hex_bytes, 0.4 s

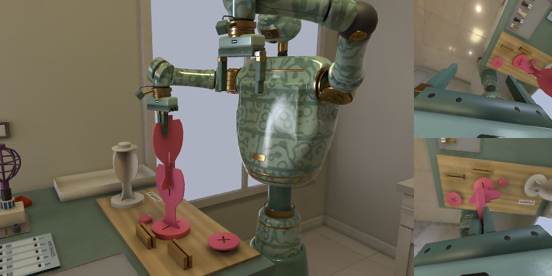R -155 223 1158, 1 100 1, -77 0 64, 5. L 81 51 826, -1 100 -1, -66 0 75, 110. Base. Camera 628, 0 21 98, 100 0 0

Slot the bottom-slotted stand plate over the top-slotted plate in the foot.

805808940800800800FFF800800800800800800000800800800
